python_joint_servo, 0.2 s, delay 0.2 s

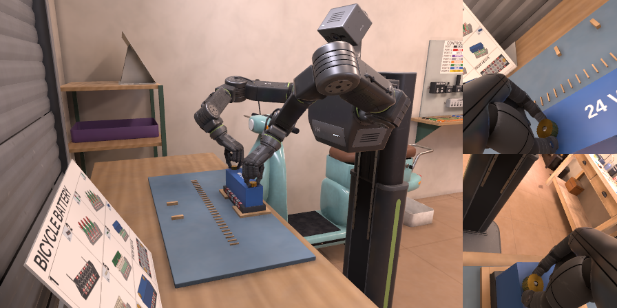R joints 98 35 -109 93 134 -75 -94, 437 -90 113, 0 0 -100, -77 64 0, 8, tips 12 24 104, 13 53 105, 6 36 62, -8 34 55, -18 33 50. L joints 117 27 -127 131 57 -74 124, 437 91 113, 0 0 -100, -98 -21 0, 9, tips 13 -24 104, 13 -55 105, 6 -36 62, -8 -34 55, -18 -33 50. Torso joints 716. Base. Camera 791 997 461, -29 -92 -26, -95 30 -1
right.servo_j([1.702, 0.603, -1.897, 1.622, 2.336, -1.303, -1.638])
right.gripper.move(0.008)
right.move_thumb(0.012, 0.024, 0.104)
right.move_index(0.013, 0.053, 0.105)
right.move_middle(0.006, 0.036, 0.062)
right.move_ring(-0.008, 0.034, 0.055)
right.move_little(-0.018, 0.033, 0.050)
left.servo_j([2.043, 0.466, -2.223, 2.295, 0.993, -1.284, 2.164])
left.gripper.move(0.009)
left.move_thumb(0.013, -0.024, 0.104)
left.move_index(0.013, -0.055, 0.105)
left.move_middle(0.006, -0.036, 0.062)
left.move_ring(-0.008, -0.034, 0.055)
left.move_little(-0.018, -0.033, 0.050)
torso.move(0.716)
base.move(0.000, 0.000, 0.000)

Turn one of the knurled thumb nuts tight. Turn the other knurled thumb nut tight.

right.servo_j([1.783, 0.775, -1.985, 1.855, 2.231, -0.886, -1.091])
right.gripper.move(0.000)
right.move_thumb(0.013, 0.036, 0.101)
right.move_index(0.015, 0.041, 0.102)
right.move_middle(0.006, 0.036, 0.056)
right.move_ring(-0.008, 0.034, 0.051)
right.move_little(-0.017, 0.033, 0.046)
left.servo_j([2.026, 0.752, -2.249, 2.298, 0.885, -0.784, 1.299])
left.gripper.move(0.000)
left.move_thumb(0.014, -0.035, 0.101)
left.move_index(0.015, -0.042, 0.101)
left.move_middle(0.006, -0.036, 0.058)
left.move_ring(-0.008, -0.034, 0.051)
left.move_little(-0.017, -0.033, 0.046)
